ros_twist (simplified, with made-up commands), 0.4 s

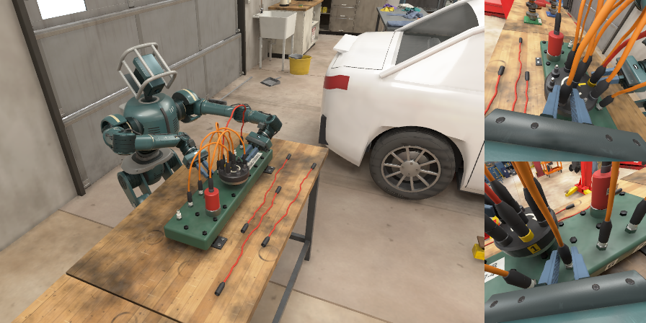R 493 -56 136, 87 -3 -50, -4 -100 -1, 22. L 604 66 204, -5 -87 -48, -100 5 1, 20. Base. Camera 1467 -901 990, -57 63 -53, 75 66 -2

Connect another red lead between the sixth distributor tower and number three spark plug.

right_twist: {linear: {x: -0.005, y: -0.002, z: 0.002}, angular: {x: 0.00, y: -0.01, z: 0.00}}
right_gripper: {position: 0.033}
left_twist: {linear: {x: 0.001, y: 0.003, z: 0.003}, angular: {x: 0.00, y: 0.00, z: -0.01}}
left_gripper: {position: 0.033}
cmd_vel: {linear: {x: 0.000, y: 0.000}, angular: {z: 0.000}}
